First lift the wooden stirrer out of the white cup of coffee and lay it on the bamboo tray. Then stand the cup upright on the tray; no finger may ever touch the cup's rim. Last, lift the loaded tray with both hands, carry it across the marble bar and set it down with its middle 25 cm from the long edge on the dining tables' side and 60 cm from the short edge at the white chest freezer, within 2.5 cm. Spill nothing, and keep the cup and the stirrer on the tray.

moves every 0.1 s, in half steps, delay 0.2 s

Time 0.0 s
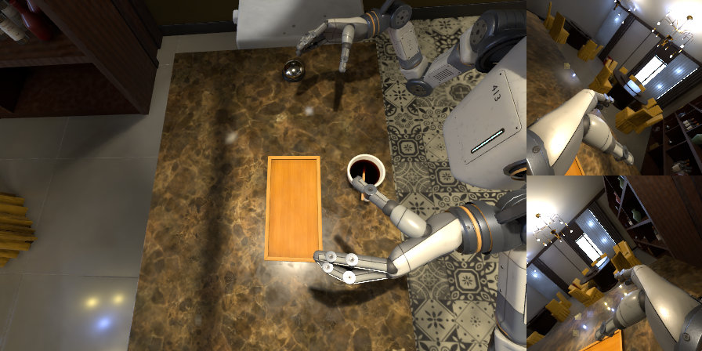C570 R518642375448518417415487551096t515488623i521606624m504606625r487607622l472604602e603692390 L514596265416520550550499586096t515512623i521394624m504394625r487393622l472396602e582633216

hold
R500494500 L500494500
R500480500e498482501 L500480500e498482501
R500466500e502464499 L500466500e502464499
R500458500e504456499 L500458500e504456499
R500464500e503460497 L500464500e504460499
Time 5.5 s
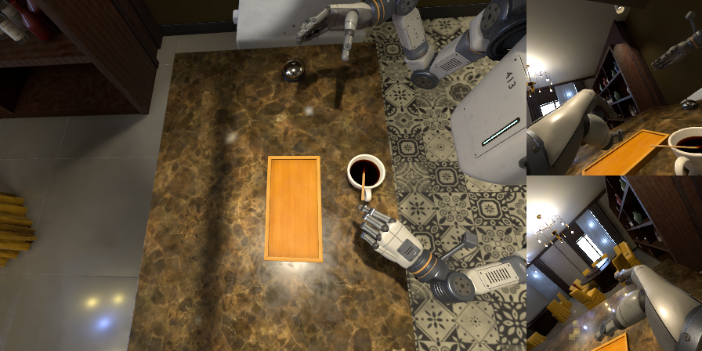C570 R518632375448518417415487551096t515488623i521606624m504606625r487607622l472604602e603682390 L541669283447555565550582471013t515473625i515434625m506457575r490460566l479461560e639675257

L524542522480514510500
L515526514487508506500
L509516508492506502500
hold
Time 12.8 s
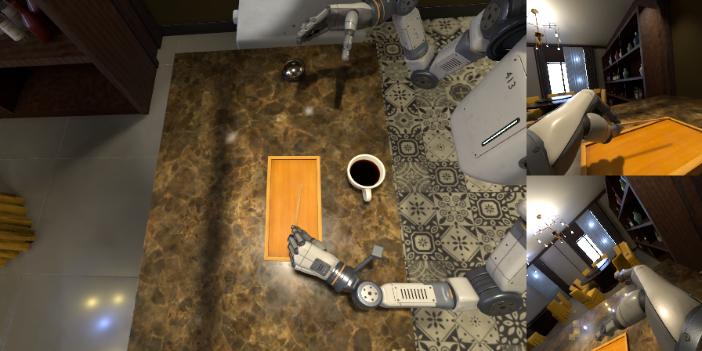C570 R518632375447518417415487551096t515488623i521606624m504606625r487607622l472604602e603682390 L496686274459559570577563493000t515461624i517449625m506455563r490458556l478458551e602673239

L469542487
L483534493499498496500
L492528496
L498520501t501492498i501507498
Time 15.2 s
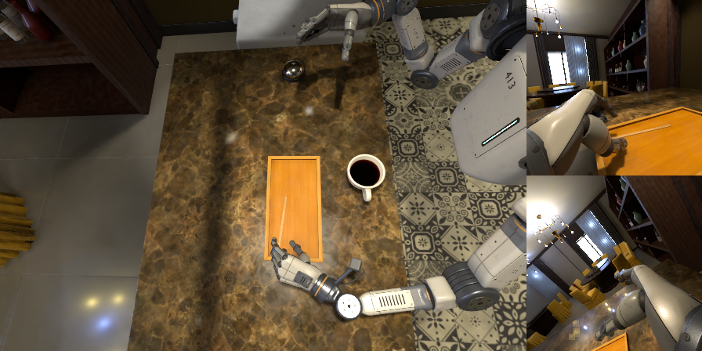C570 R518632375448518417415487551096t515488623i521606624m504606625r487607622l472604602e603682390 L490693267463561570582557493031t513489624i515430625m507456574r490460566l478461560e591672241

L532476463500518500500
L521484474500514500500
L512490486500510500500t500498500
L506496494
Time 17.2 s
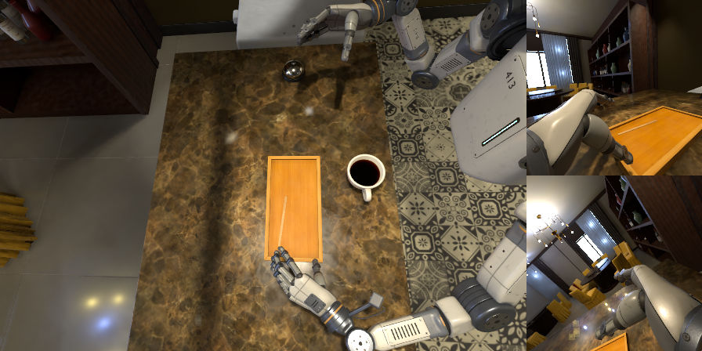C570 R518633375448519417415487551096t515491624i521602625m504604625r488604622l472603603e603682390 L499687257475561575579557479096t515510624i521400626m504397625r488397622l472399604e592666233

R518560484515486493500t500508502i500496501m500499500 L545498524499496484500i500497498
R523572480518482490500t500503500i500499500 L558498530500494479500i500493498m500501500
R528580476520480490500t500506501i500497501m500498500r500499500e547500498 L567498533501492477500t500495501i500494499m500501500
R531582473520480490500t500509501i500496501m500497500e546500494 L573500538503492476500t500501500
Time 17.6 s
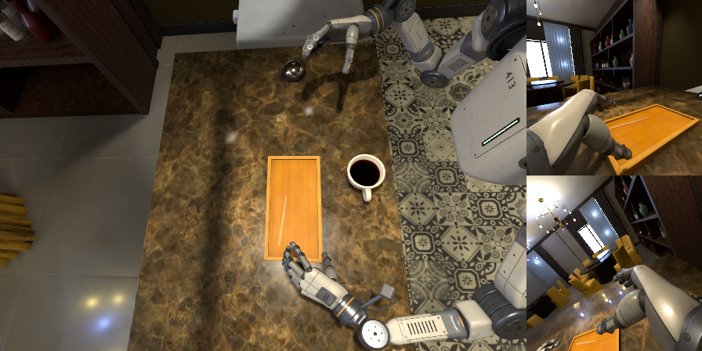C570 R522644372456529415410487542087t515497625i521597626m504601625r488600622l472598606e610683391 L508686261479564574586549482087t515505624i521405627m504401626r488401622l472401605e601666230

R536582468520480490500t500496499i500502499m500498500e547496496 L575502539502492474500t500501500i500499499e569452468
R539580465522480489500i500503499e549494495 L575504539502492472500t500500499i500498500
R543574463520480490500e546492494 L575506539502492474500t500494501i500501500m500501500
R546572460519482488500e546490494 L575508539502490474500t501500500i501500500m500500499
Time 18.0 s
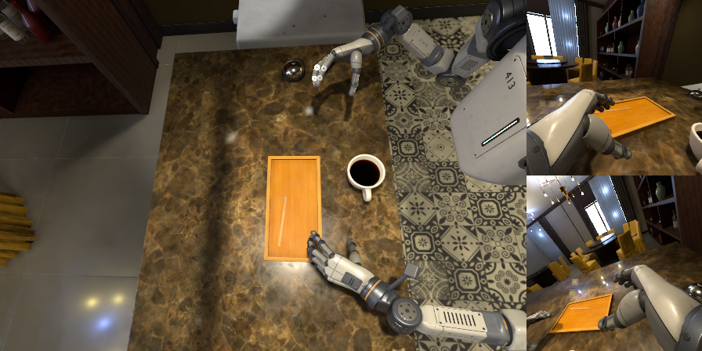C570 R530663365473545415404489525082t515500626i521596626m504598625r488599622l472598606e621683390 L524687269486566574594532489088t515504625i521400626m504402626r488401622l472401605e617658224

R550570459520482490500e548490491 L573512540502492472500t500503500i500502500m500499500
R552566458518482490500e544488488 L571514540502492474500m500499500e524444484
R548564451516484491500e543486489 L565516547501492477500e519468494
R543560443514486491500e538482509 L553518555500494481500e514498504
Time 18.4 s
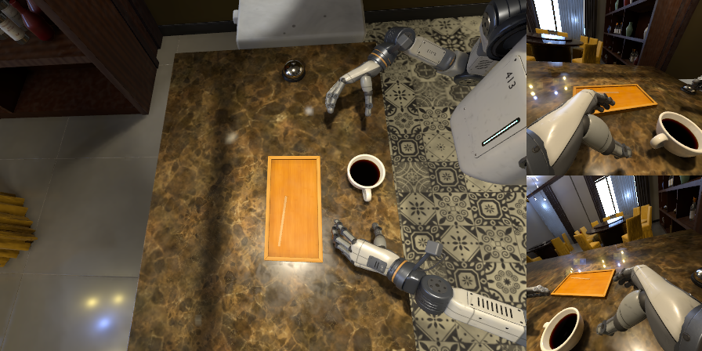C570 R541679357489559420401495510088t515495624i521598626m504598625r488599622l472598606e631681388 L540689278494567574599512496088t515504625i521401626m504401625r488401622l472401605e627644218

R529548440511490494500e525482528 L534518554502498487500
R517536442507494496500e511486528 L516518550502498493500
R506522454e499494517 L503514537
R502514468e496500508 L500508525
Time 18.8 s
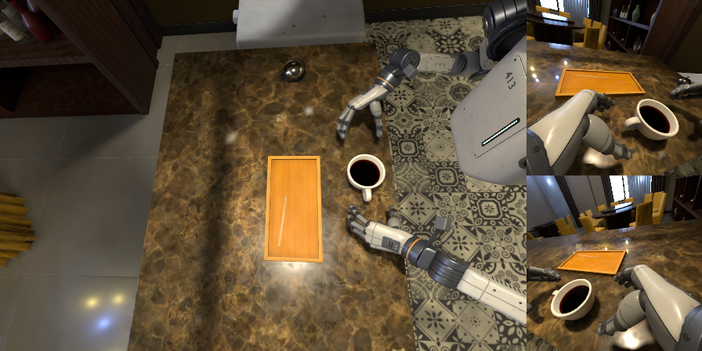C570 R550692344500566425400500500088t515495624i521598626m504598625r488599622l472598606e639677389 L551693290500567575600500500089t515505625i521401626m504401625r488401622l472401605e630642219

R501506483e497500503 L500504515
Re498500501
hold
R498500501
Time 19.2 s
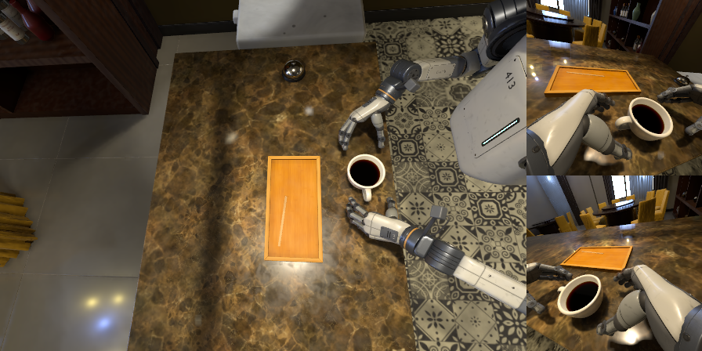C570 R551694338500567426400500500089t515495624i521598626m504598625r488599622l472598606e639676392 L551694295500567575600500501089t515505625i521401626m504401625r488401622l472401605e632651224

hold
hold
R500504494t500502500r500499500l500501500 L500504506r500501500
R498510488t500506501i500497500m500498500 L500506513t500495501i500502500m500501500
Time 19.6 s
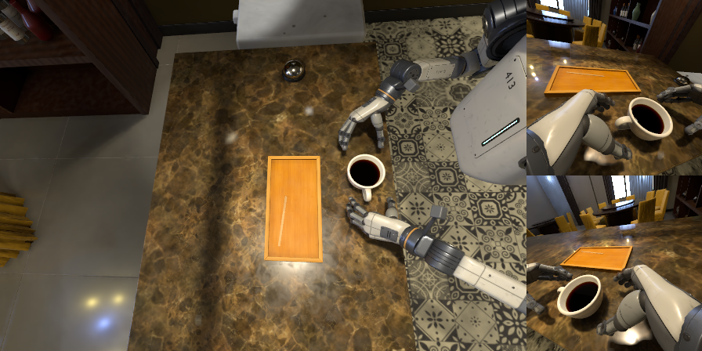C570 R550694338500567426400500500089t515495624i521598626m504598625r488599622l472598606e639676392 L551694295500567575600500501089t515505625i521401626m504401625r488401622l472401605e632651224

R496518480t500501500i500499500m500499500 L500508521t500499500i501500500m499500500
R496522474e495504491 L499510530t500496501i500502501m500501500
R498520473e493502498 L499512532t500492501i500504501m500503500
R499516477e493502498 L500512527t500500499i500501500m500501500
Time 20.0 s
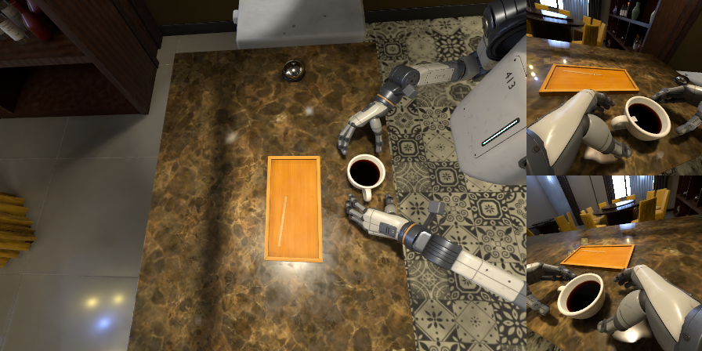C570 R550697335500567426400500500084t515498625i521597626m504597625r488598622l472598605e639677390 L551696298500567574600500501086t515503625i521402626m504402625r488402622l472401605e633655226

R500514479 L501510523t500497500i500502500m500501500
R499512477 L500510521t500506499i500497499m500499500
R500510481 L499508517i500498499
R500506487 L500506513
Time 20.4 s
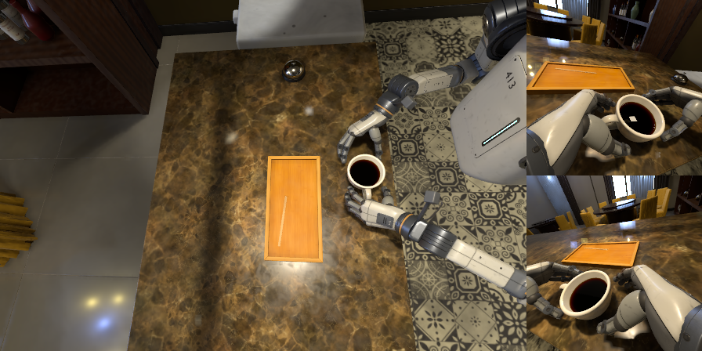C570 R550701329500567426400500500086t515497624i521597626m504597625r488598622l472598605e638678388 L551698304500567574600500501080t515499625i521405626m504403625r488402622l472401605e633662232

R500502492 L500504508
hold
hold
Rt500506500i500495500m500494500r500494500l500498501 Lt500496500i500507500m500506500r500506500l500502501
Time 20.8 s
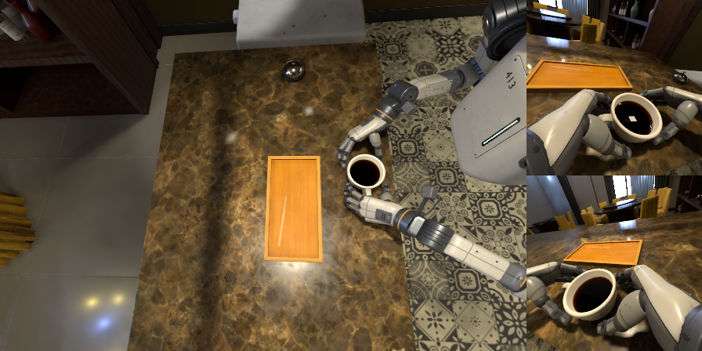C570 R550702327500567426400500500086t515497624i521597626m504597625r488598622l472598605e638679386 L551699307500567574600500501086t515504625i521403625m504403625r488402622l472401605e633665235

Rt500512500i500489500m500488500r500488500l500493503 Lt500490500i500513500m500512500r500512500l500507503
Rt500511500i500489500m500488500r500488500l500492503 Lt500490500i500512500m500512500r500512500
Rt500511500i500489500m500488500r500488500l501491503 Lt500491499i500499500m500512500r500512500l501507503
Rt500498500i500489500m500494500r500490500l500486501 Lt500491499m500510500r500510500l501509502
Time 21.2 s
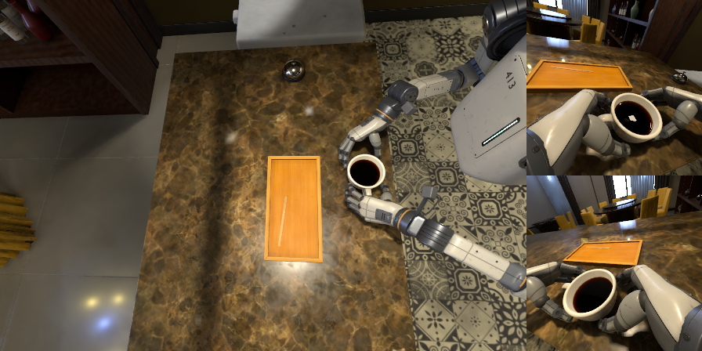C570 R550702327500567426400500500069t515505625i521589626m504589625r488590622l472594607e638679386 L550699307499567574600500501071t515497625i521410625m504411625r488410622l472406607e633665235

R500502500t501504500i500501500m500501500r500497500l499493501 Lt500490500m500505500r500505500l500510501
Rt501513500i500497500m500502500l498499500 Lt500496500m500503500r500504500
Rt502524498i500493499m500499499l498503500 Lt500497500i500504500r499500500
Ri500489499m500497499 Lt501490499i500509501m500503499r500499500
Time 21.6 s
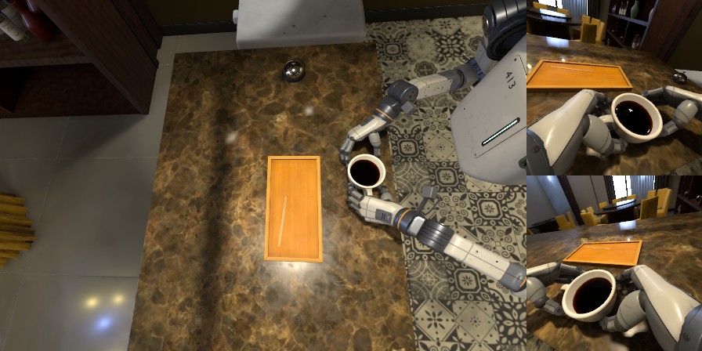C570 R550702327500567426400500500061t515507625i521584626m504583625r488580622l474583609e637679386 L551699307500567574600500501057t515487624i521408625m504422625r488421622l473417610e633665235

Rt502520497i500483498m500493499r500496500l497496500 Lt501482498i500514501m500505499
Rt503519497i500481498m500493500r500494500l497494500 Lt501482497i500514500
Rt503519497i500480498m500494500l496493500 Lt502481497i500517500m500506499r500503500l500503500
Rt504520497i500480498m500496500r500496500 Li500518499m500506499r500504500l500504500
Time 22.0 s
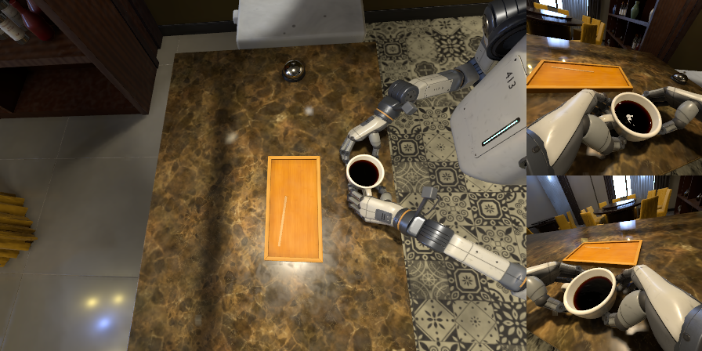C570 R550702327500567426400500500052t514515624i521585625m504578624r488579622l474583609e638679386 L550699306499567574600500501052t514483624i520408625m504424625r488421622l472418609e633665235

Rt505521497i500480498r500497500 Lt504485497i500518499m500506499r500505500l500505500
Rt506520497i500481498 Lt505487498i500515500r500504500l500504500
Rt506518497i500485499 Lt505490498i500513499m500502500r500503500l500503500
Rt506516498i500486499m500501500 Lt505494499i500511500m500499501
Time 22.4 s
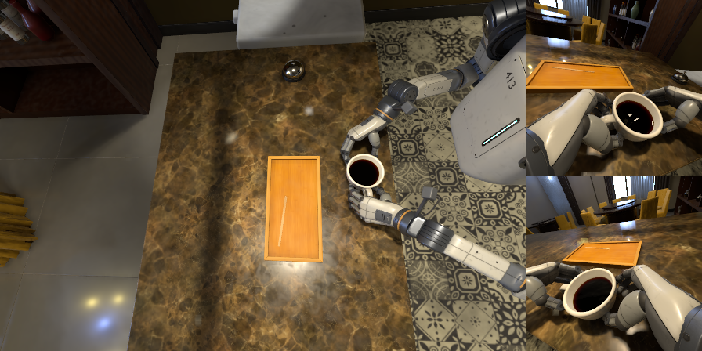C570 R549702327500567426400499500048t512515624i521584625m504573624r488574622l474579609e637679386 L550699306499567574600500501041t513478624i520412625m504431624r488425622l472423609e633664235

Rt506515498i500487499 Lt504497500i501509500m500498501
Rt506513498l496498500 Lt504499500i501508500m500498501
Rt507513498i500485498 Lt504500500i500507500
Ri500483498 Lt504500500i500506500
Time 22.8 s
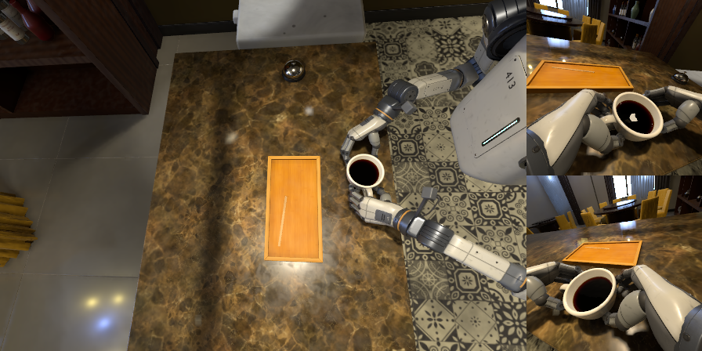C570 R549702327500567426400499499049t513515624i521584626m504573624r488573622l474579609e637679386 L550699306499567574600500501043t513479624i520412625m504430625r488427622l472425609e633664235

Rl496499501 Lt503500500
Rt507515498i499486499 Li501504500
hold
hold
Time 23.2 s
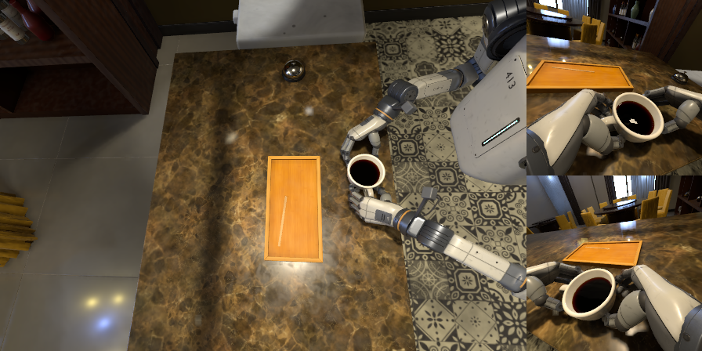C570 R550702327500568426400499499050t513513624i521582625m504574624r488573622l474579609e637679386 L550699306499567574600500501045t513482624i520414625m504429625r488427622l472425609e633664235

Li500505500
Lt504498500
Rt508515499l494499500
hold
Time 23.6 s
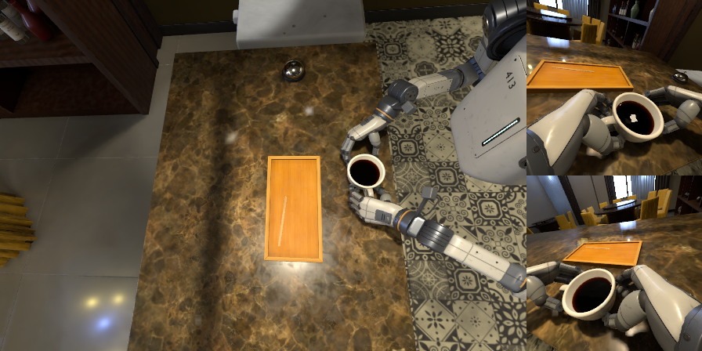C570 R550702327500568426400499499049t513514624i520582625m504574624r488573622l474579609e637679386 L550700306499567574600500501045t513482624i520414625m504429625r488427622l472425609e633664235

hold
hold
hold
hold
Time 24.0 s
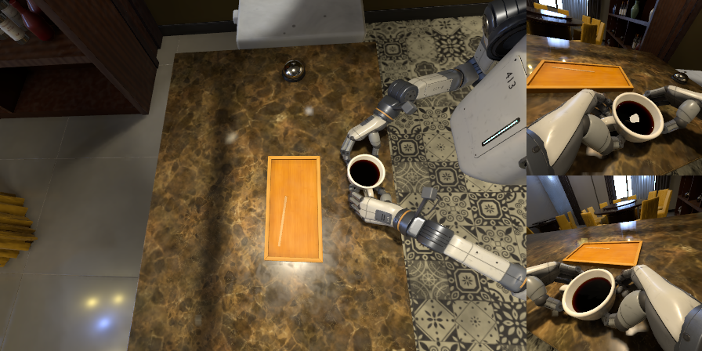C570 R550702327500568426400499499049t514513624i520582625m504574624r488573622l473579609e637679386 L550700306499567574600500501045t513482624i520414625m504429625r488427622l472425609e633664235

hold
hold
hold
hold
